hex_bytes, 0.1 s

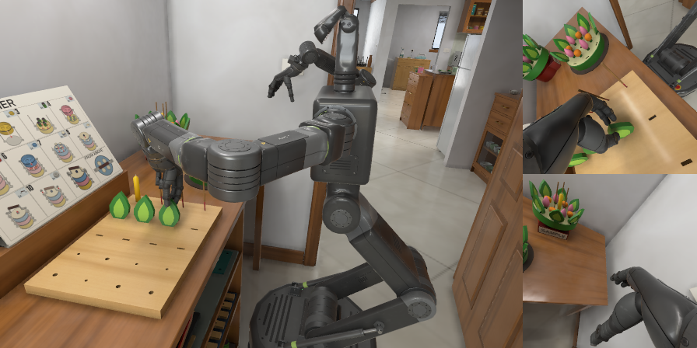R 101 263 1458, 0 100 0, -81 0 58, 96, tips 15 -12 123, 21 106 124, 4 106 125, -13 107 122, -28 104 102. L -229 444 798, -5 96 -27, -18 -28 -95, 20, tips 15 -30 125, 24 -64 126, 7 -64 125, -10 -40 66, -21 -39 60. Base. Camera 536, 2 40 92, 100 -5 0

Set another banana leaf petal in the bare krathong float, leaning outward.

8008008008008008000008008008008008008008008008008008008008008008007FD80981D800800800E608007E680080081A80080081A800800800800800800800800800800
